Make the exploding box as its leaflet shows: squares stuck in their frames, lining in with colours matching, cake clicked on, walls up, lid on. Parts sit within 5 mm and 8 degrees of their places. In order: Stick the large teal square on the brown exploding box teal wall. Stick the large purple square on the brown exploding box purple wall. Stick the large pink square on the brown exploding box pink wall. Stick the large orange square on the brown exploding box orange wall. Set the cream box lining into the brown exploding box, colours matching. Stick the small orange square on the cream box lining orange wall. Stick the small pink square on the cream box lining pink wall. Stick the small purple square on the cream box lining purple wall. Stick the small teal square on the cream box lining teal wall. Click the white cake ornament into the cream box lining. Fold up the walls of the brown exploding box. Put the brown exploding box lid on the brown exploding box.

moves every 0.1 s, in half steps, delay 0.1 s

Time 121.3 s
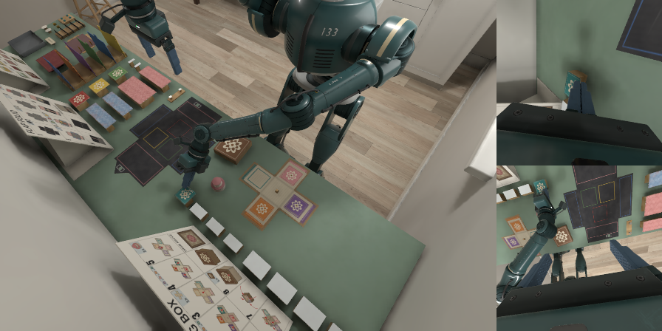C560 R431611395500600500426500567110e448573466 L426699342454572448548569554000e523638368

hold
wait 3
L501500498506500508500
L501498498512500514500
L501496496517500518500
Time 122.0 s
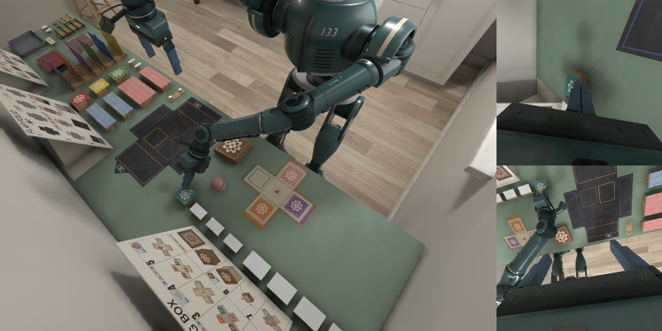C560 R431611396500600500426500567110e448573466 L426699342453572449547569555000e524638366

L501494496519498521500
L501488496513498517500
L501480496507498511500
L501474503501500503500
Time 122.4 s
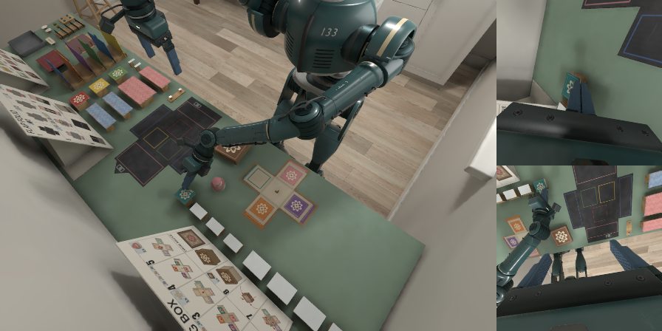C560 R431611395500600500426500567110e448573466 L426698341443571457538568563000e528637358

L501466503497500495500
L504456508491498489500
L512450514488500486500
L534450524492500487500
